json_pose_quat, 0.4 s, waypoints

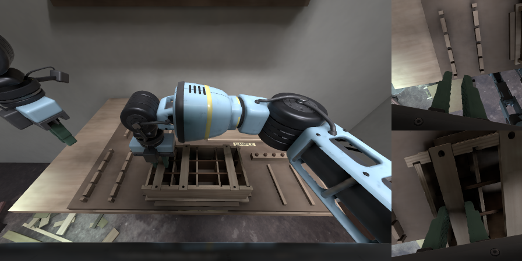R 396 115 990, 0 0 -100, -1 -100 0, 25. L 398 343 1108, 0 0 -100, -42 -91 0, 16. Base. Head 0 45. Camera 168 0 1369, 71 0 -71, 0 -100 0
{"right": {"position": [0.396, 0.115, 0.990], "rotation": [0.001, 1.000, -0.005, 0.000], "gripper": 0.025}, "left": {"position": [0.398, 0.343, 1.108], "rotation": [0.002, -0.977, 0.215, 0.001], "gripper": 0.016}, "base": [0.000, 0.000, 0.000], "head": [0.001, 0.784]}

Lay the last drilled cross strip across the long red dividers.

{"right": {"position": [0.396, 0.115, 0.988], "gripper": 0.040}, "left": {"position": [0.399, 0.344, 1.108]}, "head": [0.004, 0.782]}
